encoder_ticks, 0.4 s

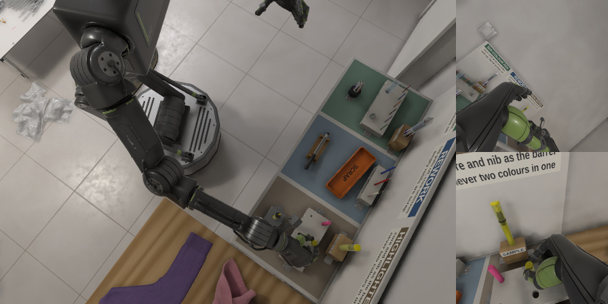R joints 37 37 -9 52 42 -37 48, 672 -492 55, 55 42 -72, 61 -79 0, 4, tips 15 33 124, 15 61 125, 6 43 73, -10 40 65, -21 39 58. L joints 44 61 -60 119 39 14 114, 438 68 325, -11 -99 13, -98 9 -18, 96, tips 15 12 123, 21 -106 124, 4 -106 125, -13 -107 122, -28 -104 102. Torso joints 431. Base. Camera 421 -550 1061, -6 27 -96, 98 20 0
2475,2465,1947,2636,2531,1632,2594,4,15,33,124,15,61,125,6,43,73,-10,40,65,-21,39,58,2551,2744,1365,3406,2492,2207,3350,96,15,12,123,21,-106,124,4,-106,125,-13,-107,122,-28,-104,102,431,0,0,2048

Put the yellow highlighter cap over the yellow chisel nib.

2432,2499,1953,2783,2443,1551,2745,0,16,48,120,17,47,121,7,43,69,-10,40,61,-20,39,55,2549,2744,1366,3406,2492,2208,3348,96,15,12,123,21,-106,124,4,-106,125,-13,-107,122,-28,-104,102,432,0,0,2048
